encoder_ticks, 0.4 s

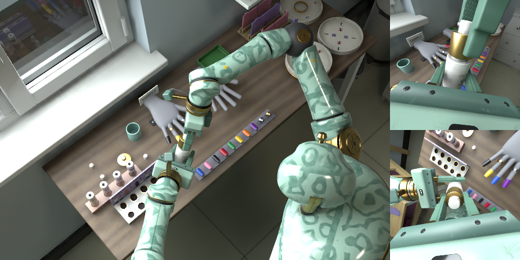R joints -27 139 68 105 -75 78 17, 555 -114 950, 11 39 -92, 32 -89 -33, 38. L joints 137 21 -120 103 5 11 -95, 567 -104 886, 11 -90 -43, -99 -5 -14, 42. Torso joints 101. Base. Camera 247 446 2164, 22 -43 -88, -92 -39 -4
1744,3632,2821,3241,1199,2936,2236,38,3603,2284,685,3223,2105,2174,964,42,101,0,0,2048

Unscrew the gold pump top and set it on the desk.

1713,3624,2858,3237,1171,2953,1662,28,3587,2236,674,3080,2013,2482,888,31,102,0,0,2048
